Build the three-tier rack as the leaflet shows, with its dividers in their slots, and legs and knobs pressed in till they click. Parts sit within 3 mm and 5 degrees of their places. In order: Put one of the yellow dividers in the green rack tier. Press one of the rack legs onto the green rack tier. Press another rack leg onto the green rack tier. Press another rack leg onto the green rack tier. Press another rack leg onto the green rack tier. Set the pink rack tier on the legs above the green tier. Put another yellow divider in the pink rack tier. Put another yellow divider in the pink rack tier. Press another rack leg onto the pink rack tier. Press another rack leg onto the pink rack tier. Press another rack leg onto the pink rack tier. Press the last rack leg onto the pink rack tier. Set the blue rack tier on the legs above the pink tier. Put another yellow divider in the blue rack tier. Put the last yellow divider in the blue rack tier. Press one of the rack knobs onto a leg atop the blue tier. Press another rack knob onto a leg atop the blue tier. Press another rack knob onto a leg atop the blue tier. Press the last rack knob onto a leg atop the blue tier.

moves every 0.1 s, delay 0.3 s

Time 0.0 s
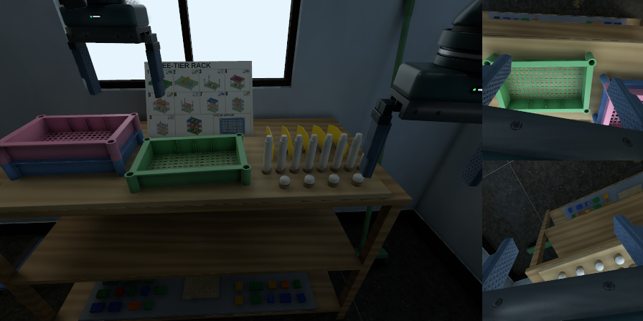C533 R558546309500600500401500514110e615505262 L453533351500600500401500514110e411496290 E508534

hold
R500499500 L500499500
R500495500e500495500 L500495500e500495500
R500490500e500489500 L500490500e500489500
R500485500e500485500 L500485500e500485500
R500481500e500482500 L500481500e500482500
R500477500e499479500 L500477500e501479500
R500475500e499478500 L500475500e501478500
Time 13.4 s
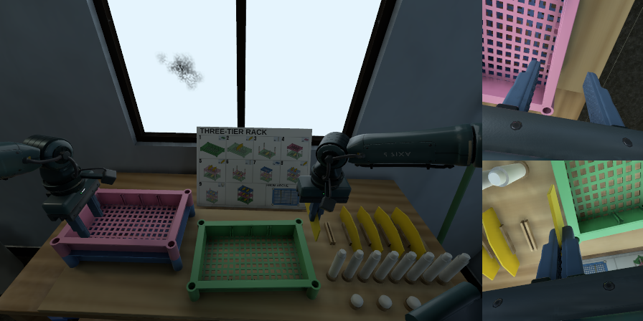C537 R546624348500600500400500502002e603541314 L411618340500600500498500400050e398535271 E478537

R453509483500499501500
R457508484500498500500e463503518
R467506488e470501513
R477504492
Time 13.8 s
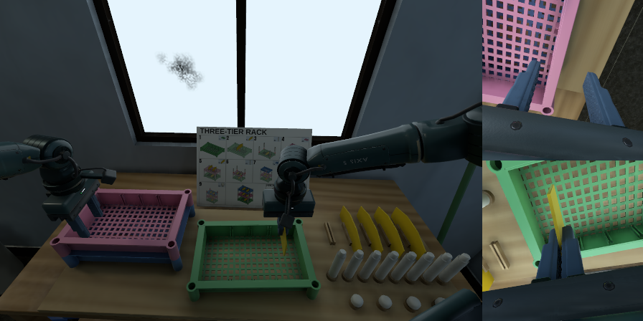C537 R524628340500600500400500500002e587543324 L411618340500600500498500400050e398535271 E478537

R490502496500500501500
hold
R500500500
hold
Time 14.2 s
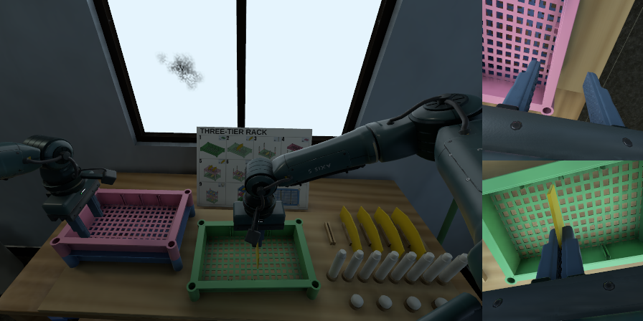C537 R511631336501600500400501498002e578544328 L411619340500600500498500400050e398535271 E478537

R500501500
R500505500
R500511501
R499518502
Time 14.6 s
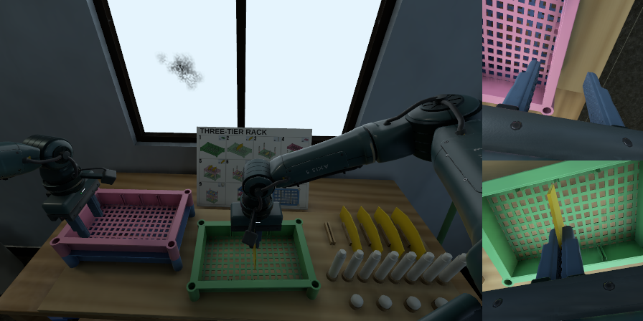C537 R511631336500600500400500498002e578544328 L411618340500600500498500400050e398535271 E478537

R498522502501501500500
R499520501
R500517500
R500513500
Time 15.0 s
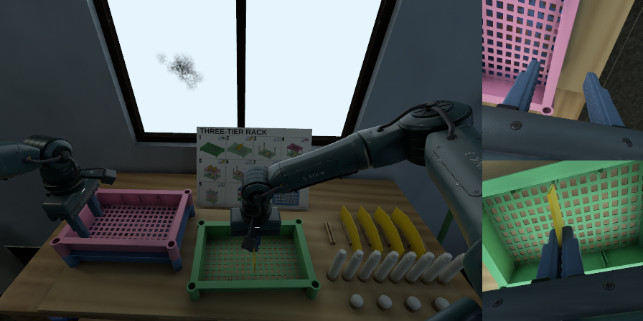C537 R510639336500600500400500499002e576548328 L411619340500600500498500400050e398535271 E478537

R500511500
R500510500
R500510500
R499511500
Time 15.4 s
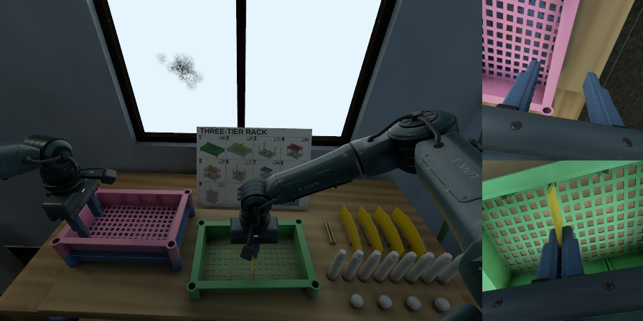C537 R510645336500600501400500499002e574551328 L411618340500600500498500400050e398535271 E478537

R499512500
R500516499
R500519500
R500518500
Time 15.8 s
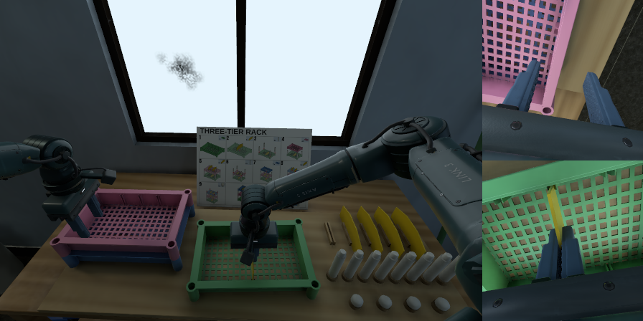C537 R510650336500600500400500499002e572554328 L411618340500600500498500400050e398535271 E478537

R500513500
R500506500
R500502500
hold
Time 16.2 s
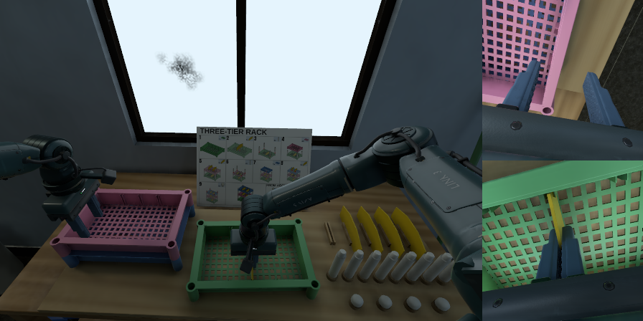C537 R510657336500600500400500499002e570558328 L411618340500600500498500400050e398535271 E478537

hold
R500500500
hold
hold
R500500500500500500500
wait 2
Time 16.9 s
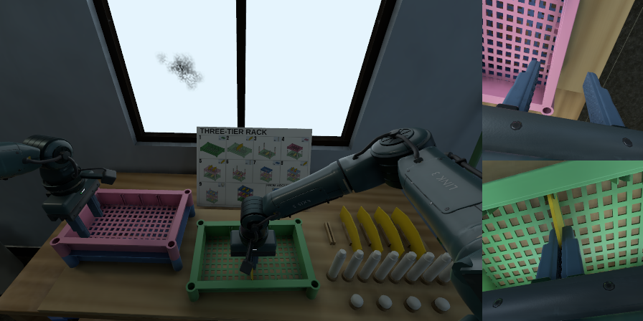C537 R510657336500600500400500499002e570558328 L411618340500600500498500400050e398536271 E478537

hold
hold
R500500500500500500514
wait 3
R500499500
R501497500
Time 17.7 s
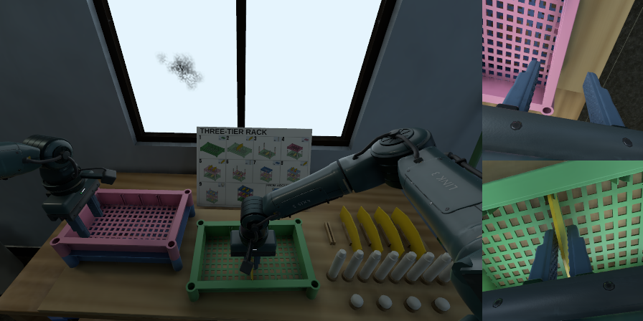C537 R510657336500600500400500499016e570558328 L411618340500600500498500400050e398535271 E478537

R501494500
R500489500
R500484500
R500479500
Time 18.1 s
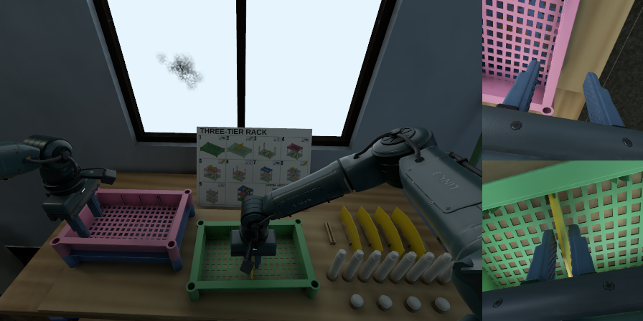C537 R511655336500600500400500499016e571557328 L411618340500600500498500400050e398535271 E478537

R502477500500501500524
R506479500500503500500
R513481499500505500500
R524485498500510500500
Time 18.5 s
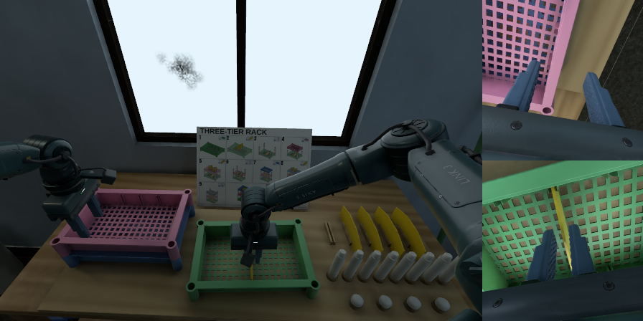C537 R511647336500600500400500499017e574553328 L411618340500600500498500400050e398535271 E478537

R534487498500514500500
R538487499500516500500
R539487499499517500500
R540487498499517499500
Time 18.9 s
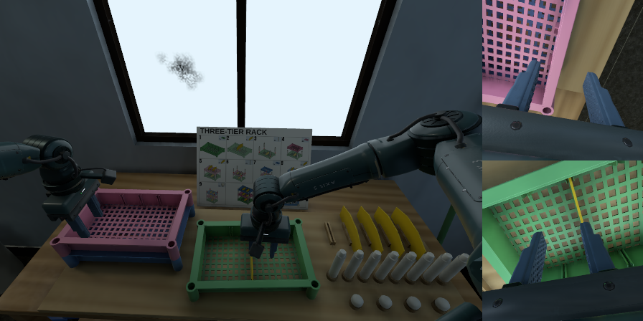C537 R521640335500600501401500514040e585549324 L411619340501600500498500400050e398535271 E478537

R539487498500517499500
R539488498500517500500
R540488498500517500500
R539491498500516500500
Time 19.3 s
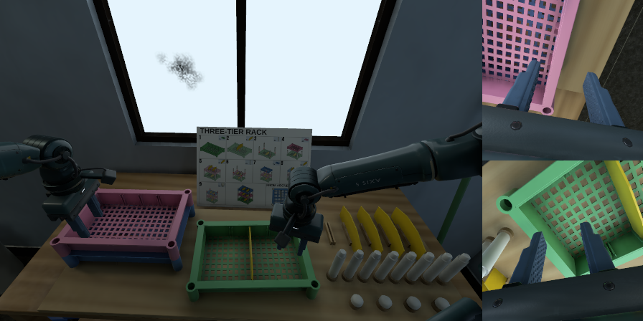C537 R538634335500600500408500539040e602546315 L411618340501600500498500400050e398536271 E478537

R539495498499516500500
R537498499499516500500
R533501499500514499500
R524505499500510499500
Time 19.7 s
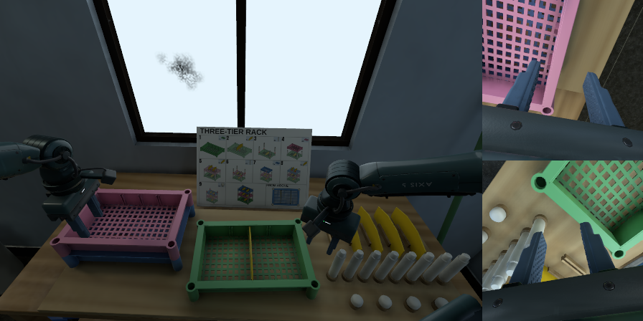C537 R556630333500600500421500561040e616545300 L411618340501600500498500400050e398536272 E478537

R516508499500507500500
R507506500500504500500
R502502500
hold
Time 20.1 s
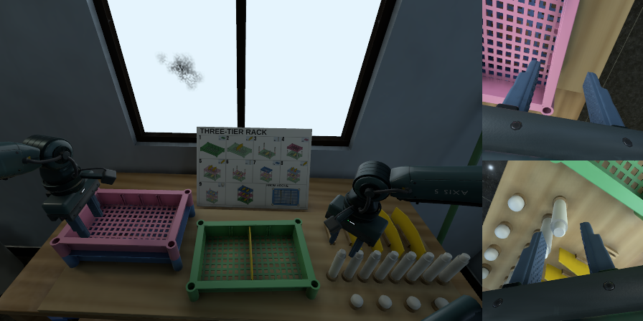C537 R567631333500600500432500573040e621545292 L411618340500600500498500400050e398535271 E478537

hold
R500508500
R500517499
R500522499
R499522499
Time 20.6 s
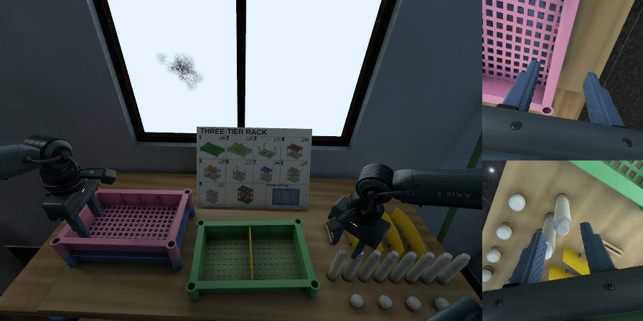C537 R567632333500600500433500574040e621546292 L411618340500600500498500400050e398535272 E478537

R499520499
R500515499
R500508500
R500503500
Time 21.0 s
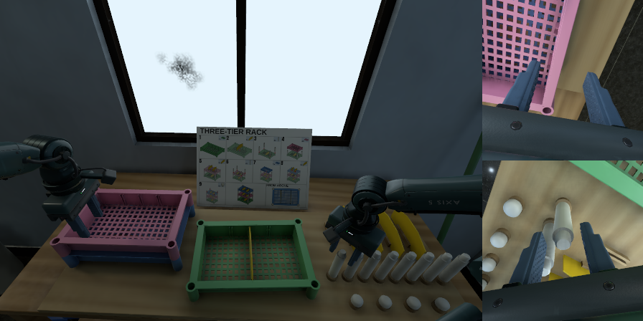C537 R567642332500600500433500574040e618547296 L411618340500600500498500400050e398535271 E478537

hold
R500500500500500500460
hold
hold
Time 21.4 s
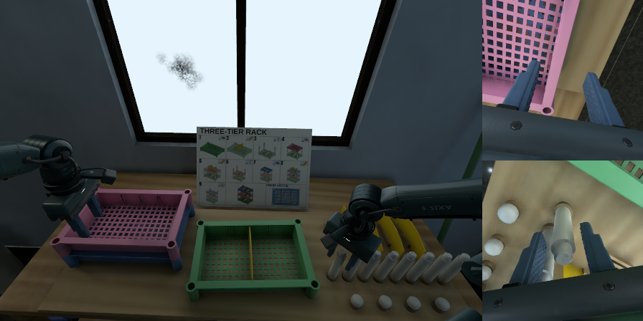C537 R567645332500600500433500574040e618548297 L411618340500600500498500400050e398535271 E478537

hold
hold
hold
R500499500
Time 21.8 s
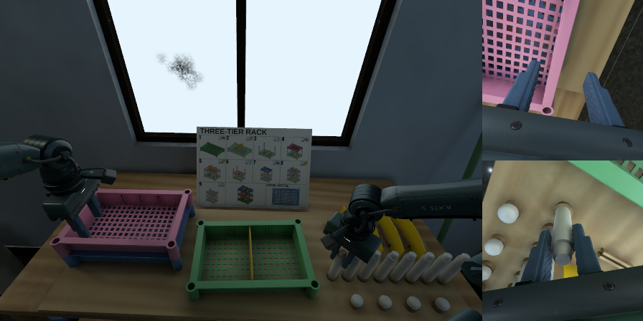C537 R567645332500600500433500574022e618548297 L411618340500600500498500400050e398535271 E478537

R500495500
R500490500
R500484500
R500479500
R498472501
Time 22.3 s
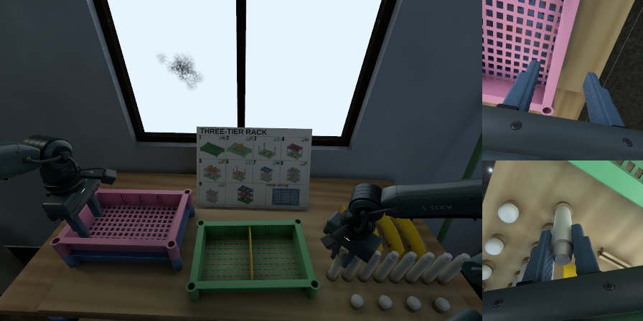C537 R567643332500600500433500574022e618547296 L411618340500600500498500400050e398535271 E478537

R494469503
R480473508
R465481512e483495529
R454488516e472494540
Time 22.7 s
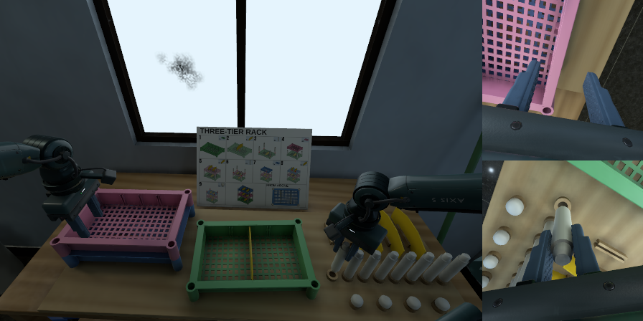C537 R566633333500600500433500574022e621546292 L411618340500600500498500400050e398535271 E478537

R451493518e466494543
R448496518
R449496518
R448496518
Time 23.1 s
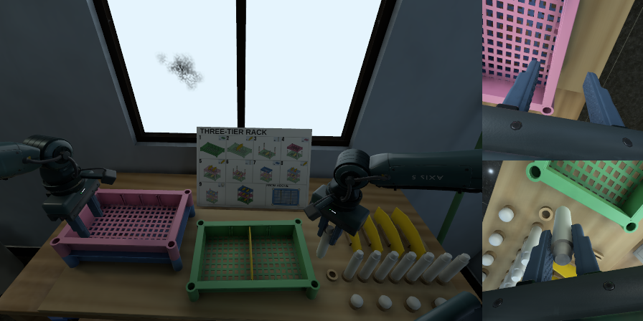C537 R550625339500600500433500574022e609543308 L411619340500600500498500400050e398535271 E478537

R448497518
R448498518
R448499519
R449500519e448501518
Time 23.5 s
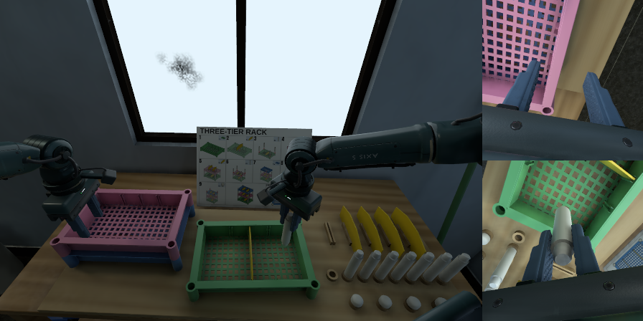C537 R525623348500600500433500574022e590543322 L411618340500600500498500400050e398535271 E478537

R449500518
R449501518
R449502518
R450502518
